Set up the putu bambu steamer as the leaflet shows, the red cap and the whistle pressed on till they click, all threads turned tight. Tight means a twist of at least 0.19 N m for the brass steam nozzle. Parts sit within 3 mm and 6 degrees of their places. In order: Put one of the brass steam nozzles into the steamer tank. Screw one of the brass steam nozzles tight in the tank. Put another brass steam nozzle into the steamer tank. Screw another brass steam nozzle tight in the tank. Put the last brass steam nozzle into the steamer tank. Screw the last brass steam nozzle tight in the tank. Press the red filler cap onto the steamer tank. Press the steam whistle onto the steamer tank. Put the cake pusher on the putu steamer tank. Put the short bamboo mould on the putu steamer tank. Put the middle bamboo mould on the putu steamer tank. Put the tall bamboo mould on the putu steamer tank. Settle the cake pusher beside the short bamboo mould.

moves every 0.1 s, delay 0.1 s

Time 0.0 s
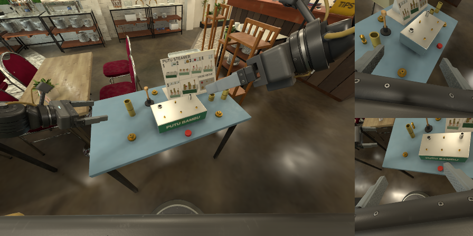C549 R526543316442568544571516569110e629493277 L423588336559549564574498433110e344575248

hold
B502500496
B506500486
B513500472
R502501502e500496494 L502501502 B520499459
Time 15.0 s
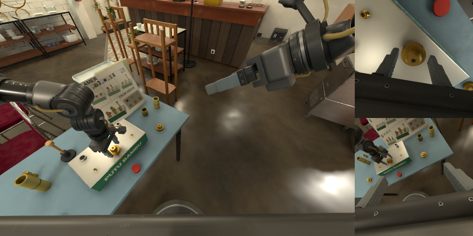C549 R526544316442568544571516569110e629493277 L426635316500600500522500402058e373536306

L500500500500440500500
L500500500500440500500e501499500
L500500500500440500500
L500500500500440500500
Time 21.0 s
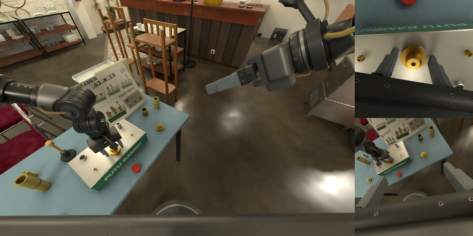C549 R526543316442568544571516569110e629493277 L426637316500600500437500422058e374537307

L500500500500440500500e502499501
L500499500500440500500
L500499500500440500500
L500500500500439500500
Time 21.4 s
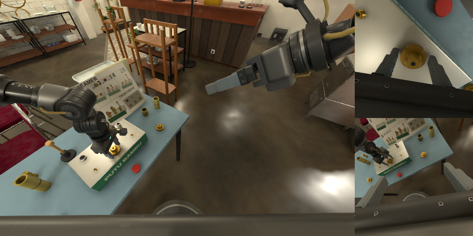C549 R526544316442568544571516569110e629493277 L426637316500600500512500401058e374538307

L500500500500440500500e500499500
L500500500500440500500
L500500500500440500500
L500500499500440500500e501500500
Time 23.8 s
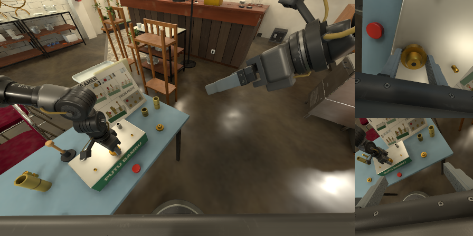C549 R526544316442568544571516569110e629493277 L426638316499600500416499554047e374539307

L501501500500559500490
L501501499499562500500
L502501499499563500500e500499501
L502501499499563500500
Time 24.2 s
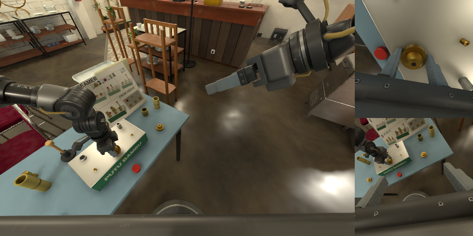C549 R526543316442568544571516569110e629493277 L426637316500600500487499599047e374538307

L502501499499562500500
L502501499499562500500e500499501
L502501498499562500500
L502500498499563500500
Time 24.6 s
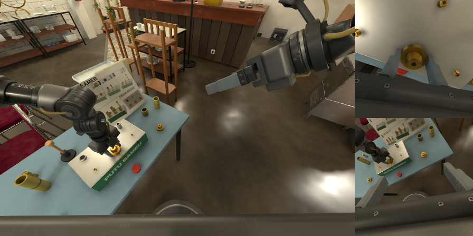C549 R526544316442568544571516569110e629493277 L426638316499600501563500577047e374538307

L501500498499563500500e500500500
L501500498499563500500
L501500498499562500500
L501500498499562500500e500499500
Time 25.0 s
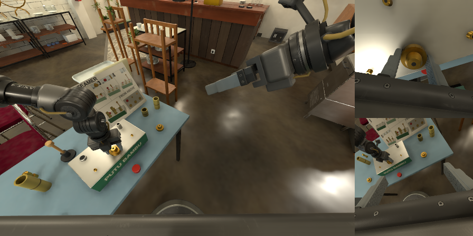C549 R526544316442568544571516569110e629493277 L426638316500600501599500516047e374538307

L501500498499562500500
L501500498499562501500
L500500498499563501500e502497502
L500500498500562500500
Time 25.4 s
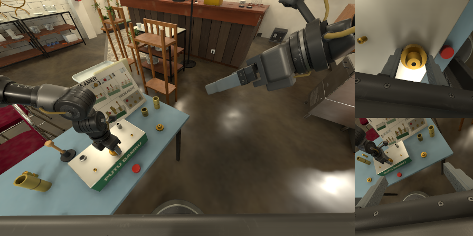C549 R526544316442568544571516569110e629493277 L426638316500600500579500439047e374538307

L500500498500562500500
L500500498500563500500
L500500498500563501500e503498502
L500500499500563501500
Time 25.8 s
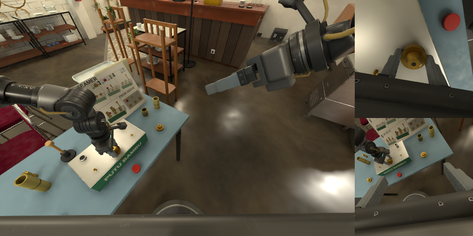C549 R526544316442568544571516569110e629493277 L426638316500600500509500400047e374538307

L500500499500563500500
L500500499500562500500e500499500
L500500499500561500500
L500499499500557500500
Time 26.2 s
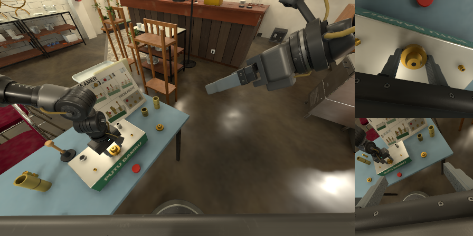C549 R526543316442568544571516569110e629493277 L426638316500600500432500426047e374537307

L500499499500538500500
L500499500500518500500
hold
hold
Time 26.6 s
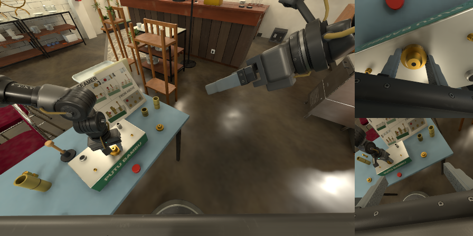C549 R526544316442568544571516569110e629493277 L426638316500600500407500463047e374538307

hold
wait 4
L501498500500491500511
L501498500500481500500e502496501
L500498500500465500500
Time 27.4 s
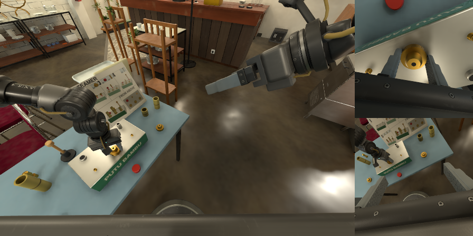C549 R526544316442568544571516569110e629493277 L426638316500600500412500453058e374537307

L500499500500451500500
L500501499500442500500e500501500
L500501500500440500500
L500500500500440500500
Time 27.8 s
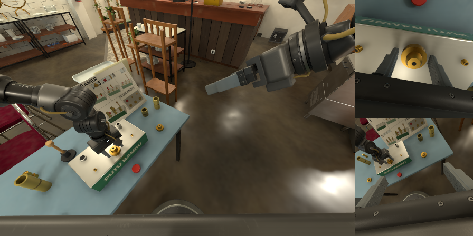C549 R526543316442568544571516569110e629493277 L426637316500600500464500407058e375537307

L500499500500440500500e500499500
L500500499500440500500
L500500500500441500500
L500500500500440500500e498500499
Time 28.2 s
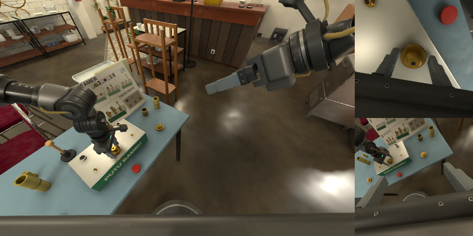C549 R526544316442568544571516569110e629493277 L426638316500600500533500406058e374538307

L500500500500440500500
L500500500500440500500
L500500500500441500500e500499500
L500500500501440500500
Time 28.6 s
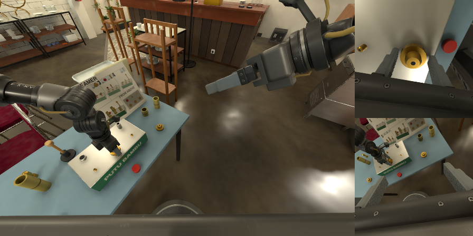C549 R526543316442568544571516569110e629493277 L426637316500600500591500458058e374538307

L500499500501440500500
L500500499500440500500
L500500500500440500500e502499501
L500500500500440500500
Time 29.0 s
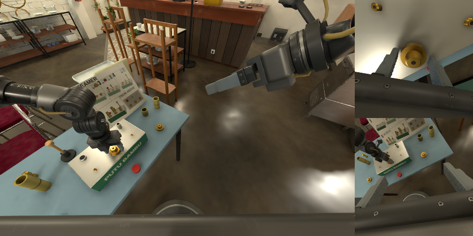C549 R526544316442568544571516569110e629493277 L426637316500600500593500537058e374538307

L500500500500441500500
L500500500500440500500
L500500500500440500500e502500501
L500500500500440500500
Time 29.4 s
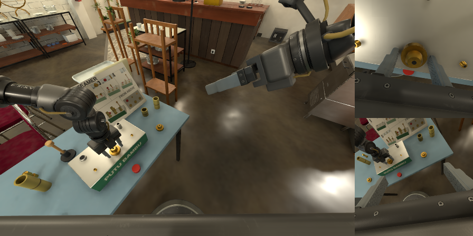C549 R526544316442568544571516569110e629493277 L426637316500600500538500592058e374538307

L500500500500440500500
L500499500500440500500e500499500
L500500500500440500500
L500500499500440500500
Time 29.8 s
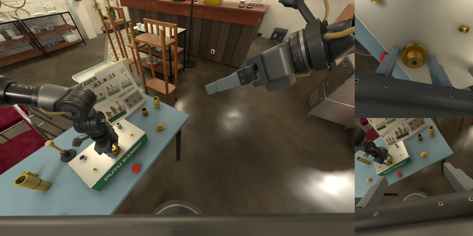C549 R526543316442568544571516569110e629493277 L426637316500600500460500592058e374538307

L500500500500443500500e499499500
L500500500500455500500
L500500500500472500460
L500500499500495500460
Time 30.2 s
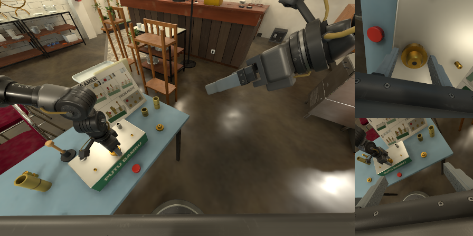C549 R526544316442568544571516569110e629493277 L426638316500600500411500546058e374538307

L500501500500514500460
L500501500500535500460
L501501500500551499490e499499499
L501501499500560500490
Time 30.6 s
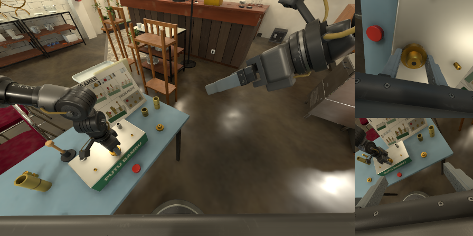C549 R526544316442568544571516569110e629493277 L426638316500600500425499566044e374539307

L501501499500563500490
L501501499499563500490
L501501499499563500500e501499501
L501501499499563500500
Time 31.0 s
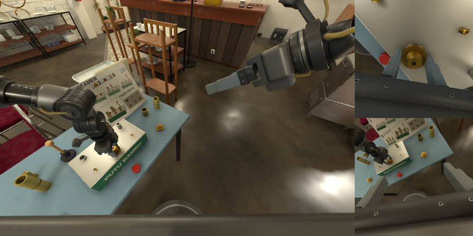C549 R526544316442568544571516569110e629493277 L426638316500600501498499600044e374538307

L501500499499563500500
L501500499499563500500e502499501
L501500499499562500500
L501500499500563501500
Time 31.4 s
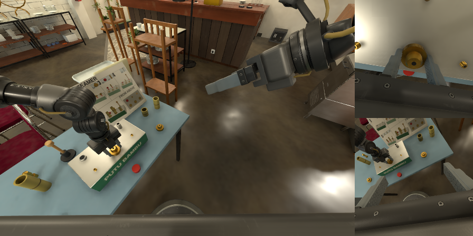C549 R526543316442568544571516569110e629493277 L426638316500600500580499560044e374538307

L501500499500562501500e502499502
L501500499500563501500
L501500499500563501500
L501500499500563501500e502497502
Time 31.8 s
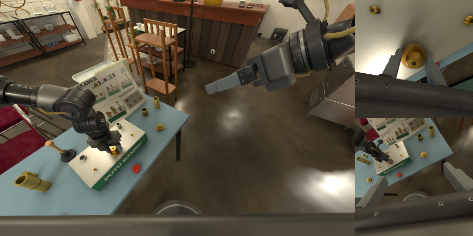C549 R526544316442568544571516569110e629493277 L426638316501600500598500481044e374538307

L501500499500562501500
L501500499500563501500
L501500499500562501500
L501500499500563500500e502499501
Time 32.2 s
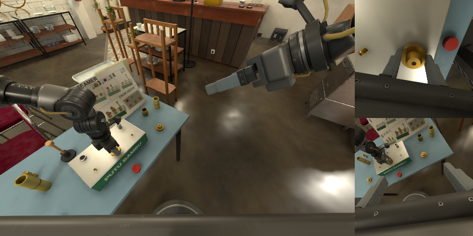C549 R526544316442568544571516569110e629493277 L426638316500600500561500421044e374538307

L501500499500561500500
L501500499500551500500
L501500499500538500500
L501500499500531500500e501498501
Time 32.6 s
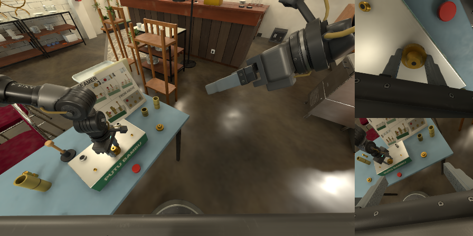C549 R526543316442568544571516569110e629493277 L426638316500600500486500401044e374538307

L501500499500529500500
L501500499500529500500
L501500499500529500500
L501499499500529500500
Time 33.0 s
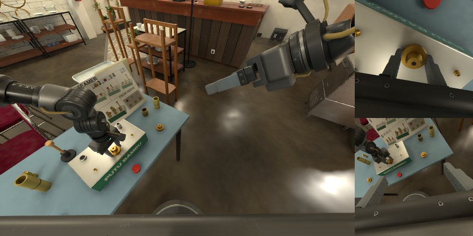C549 R526544316442568544571516569110e629493277 L426638316500600500454500411044e374538307

L501499499500529500500
L501499499500529500500e500497500
L501499499500528500500
L501499499500522500500
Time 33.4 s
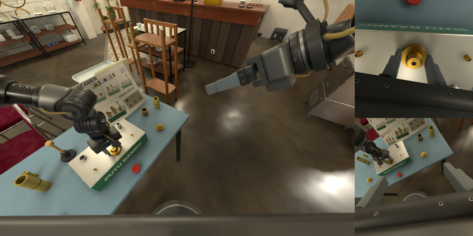C549 R526543316442568544571516569110e629493277 L426638316500600500421500438044e375537307

L501499499500516500500
L500500500500499500500
hold
hold
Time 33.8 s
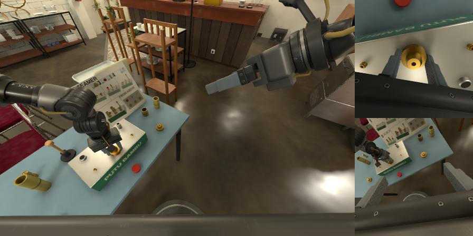C549 R526543316442568544571516569110e629493277 L426638316500600500418500443045e374538307

hold
hold
L500500500500502500500
hold
hold
L500500500500503500500
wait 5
L500501499
hold
hold
L500501499500503500518
hold
hold
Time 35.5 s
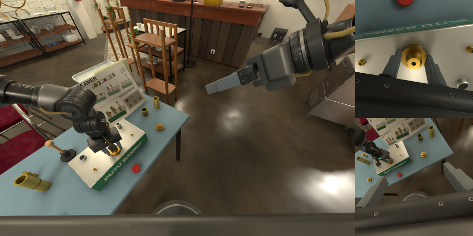C549 R526543316442568544571516569110e629493277 L426638316500600500418500442052e374538307

L500500500500502500500
L500498500
L500492500500498500500
L501485501500495500500
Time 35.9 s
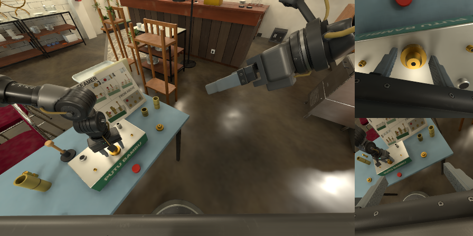C549 R526543316442568544571516569110e629493277 L426636316500600500419500442062e374537307

L502480502500489500500
L504479503500484500508
L506481506500480500500
L509484509500479500500e509483503
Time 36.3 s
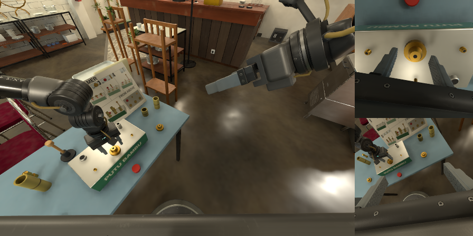C549 R526543316442568544571516569110e629493277 L427628318500600500433500426070e375532306

L512487513500479500500e514488507
L515490515500480500500e516490509
L518493518500480500500
L520496521500480500500
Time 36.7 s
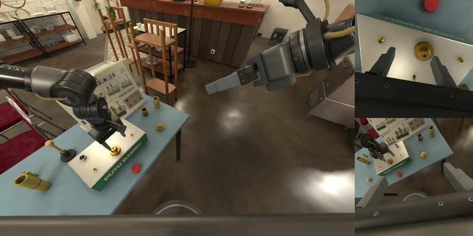C549 R526543316442568544571516569110e629493277 L433625324500600500456500410070e380527309

L523499524500479500500
L526503526500479500500
L528506528500480500500
L528507529500480500500
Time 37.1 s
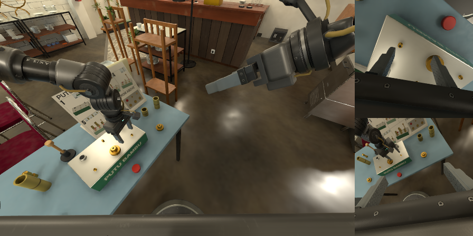C549 R526543316442568544571516569110e629493277 L442626333500600500479499402070e391528316

L527508528501480500500
L526508528501480500500
L527508528501480500500
L528509529501479500500
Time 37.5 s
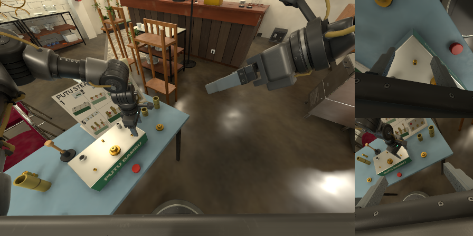C549 R526543316442568544571516569110e629493277 L452629344499600500506500400070e403532323

L528511528500479500500
L527512528501480499500
L525514526501480499500
L523515524501480500500
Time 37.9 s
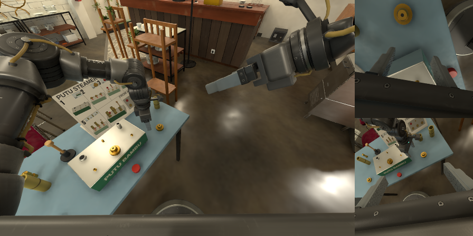C549 R526543316442568544571516569110e628493276 L463633354500600500534500406070e415538327

L520517520500480500500
L517518518501480500500
L514519515501480500500
L511520512501479500500
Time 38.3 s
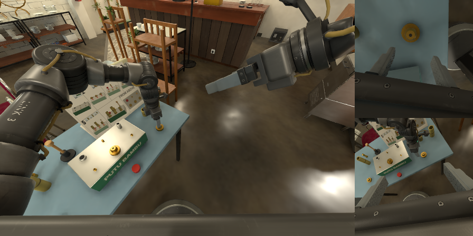C549 R526543316442568544571516569110e628493276 L470641362500600500561500421070e425545330

L508522508500479500500
L506522506501480500500
L503522504501485500500
L501520501500490500500
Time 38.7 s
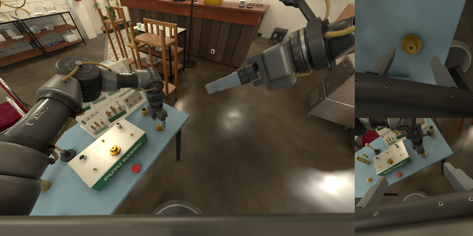C549 R526543316442568544571516569110e629493276 L473650365500600500578500437070e429553330

L500513500500495500500
hold
hold
hold
L497507502500499500496
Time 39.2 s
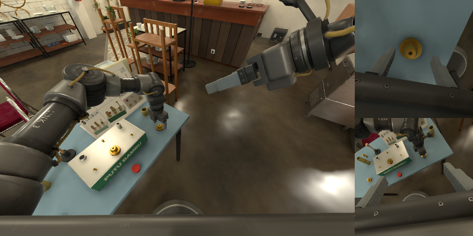C549 R526543316442568544571516569110e629493277 L473652365500600500580500440070e430556330

L495514504500498500500
L496521504500498500500
L499520502
L500514500
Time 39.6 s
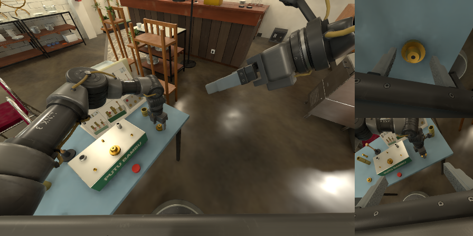C549 R526543316442568544571516569110e629493276 L471658366500600500581500441066e431561330

hold
hold
hold
hold
hold
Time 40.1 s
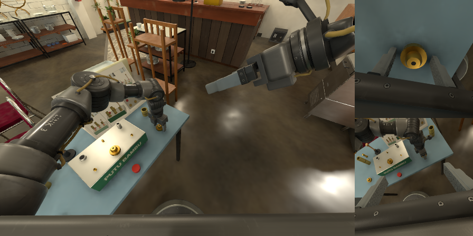C549 R526543316442568544571516569110e629493276 L471660366500600500581500441066e432562330

hold
L500500500500500500460
L500500500500500500460
L500500500500500500460
L500500500500500500460
L500500500500500500460
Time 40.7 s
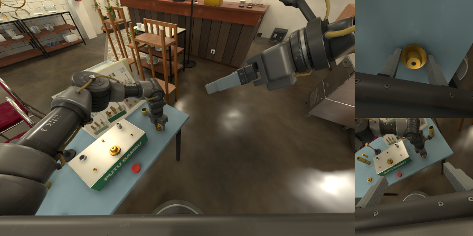C549 R526543316442568544571516569110e629493277 L471660366500600500581500441044e432562330

L500500500500500500490
L500494500500498500490
L499483500500495500490
L498471499500491500500e491479501
L496461496500485500500e486474501
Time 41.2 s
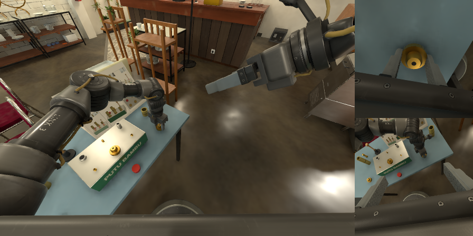C549 R526543316442568544571516569110e629493276 L471656366500600500583500445044e430558330

L493457492500481500500e481472500
L489458490500479500500e477469499
L484462487500479500500e475469496
L481467484500479500500e472468494
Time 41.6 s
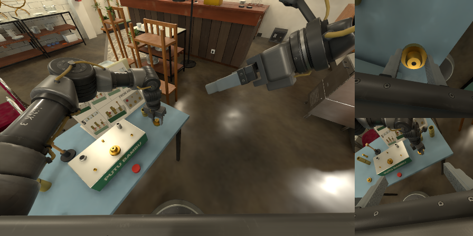C549 R526544316442568544571516569110e629494277 L468641363500600501594500467044e421547329

L477471479499479500500e469471492
L474473476499479500500e468470490
L468479471499479500500e463475487
L463483467499479500500e455481483
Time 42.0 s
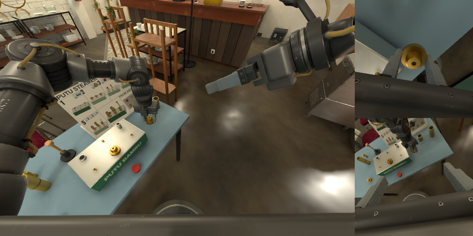C549 R526543316442568544571516569110e629493277 L458629353500600501600500498044e409536325

L461487465499479500500
L464492467500479500500
L470500473500479500500
L478508480499479500500
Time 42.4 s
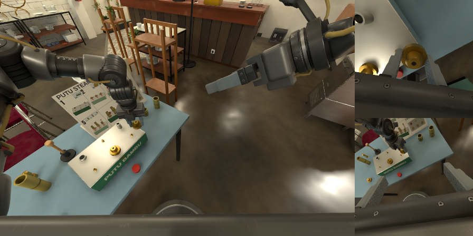C549 R526543316442568544571516569110e629493277 L445625342500600501597500523044e392533318

L486514487499482500500
L493517494499487500500
L498515497500492500500
L500508499
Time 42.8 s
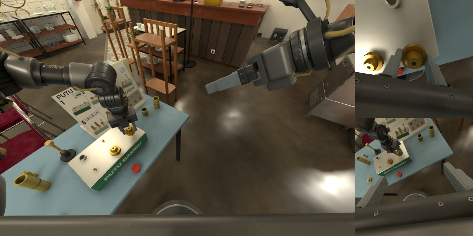C549 R526543316442568544571516569110e629493276 L440631338500600500590500544044e388538317

hold
hold
L500505501
L499510501
